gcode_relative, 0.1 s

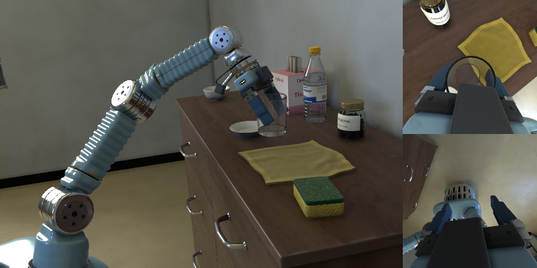R 424 -202 130, 0 0 -100, 0 -100 0, 94. L 527 524 82, 55 1 -84, 1 -100 0, 82. Camera 926 -362 354, -55 78 -30, 83 55 -9

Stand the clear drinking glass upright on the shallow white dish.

T2 G91 G1 X-1.3 Y0.7 Z0.2 A0.0 B0.0 C0.0 S72.4
